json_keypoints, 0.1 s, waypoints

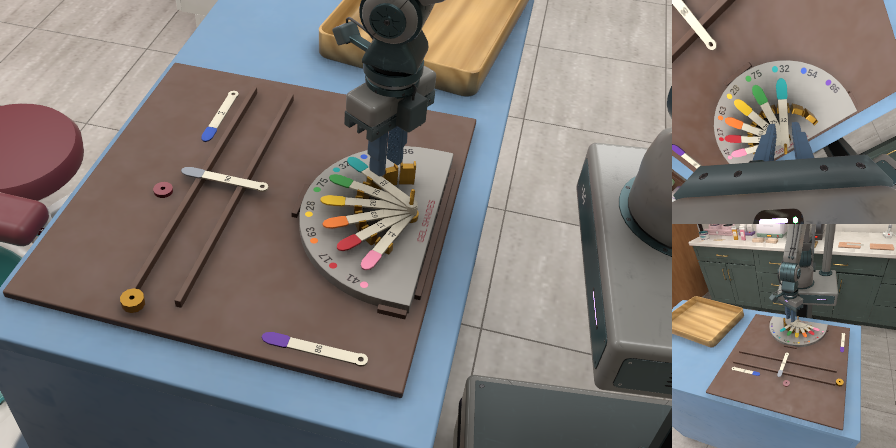R 438 -16 976, 0 0 -100, -61 -79 1, 22. Camera 401 770 1657, 9 -69 -71, -99 -14 2
{"arm": {"points": [438.9, -16.0, 1096.2, 451.2, 0.2, 976.1, 425.5, -32.8, 976.3]}}

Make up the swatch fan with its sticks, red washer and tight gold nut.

{"arm": {"points": [526.6, -73.2, 1097.1, 524.4, -52.7, 977.0, 525.8, -94.6, 977.2]}}
